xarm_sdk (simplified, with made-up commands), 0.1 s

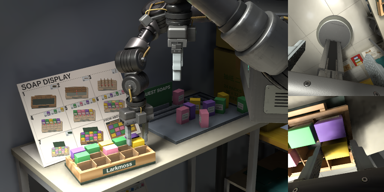R 467 -230 74, 0 0 -100, -81 -58 0, 51. L 313 51 428, 0 0 -100, 0 -100 0, 110. Base. Camera 259 1253 821, 11 -92 -36, -99 -11 -2
right.set_servo_cartesian([466.5, -230.4, 74.1, -179.8, 0.1, -54.6])
right.set_gripper_position(396)
left.set_servo_cartesian([312.9, 50.7, 427.7, 180.0, 0.0, 0.1])
left.set_gripper_position(850)
base.move(0.0, 0.0, 0.0)

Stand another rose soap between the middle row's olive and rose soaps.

right.set_servo_cartesian([465.3, -231.2, 89.4, -179.7, 0.2, -54.6])
right.set_gripper_position(400)
left.set_servo_cartesian([313.0, 50.8, 427.7, 180.0, 0.0, 0.1])
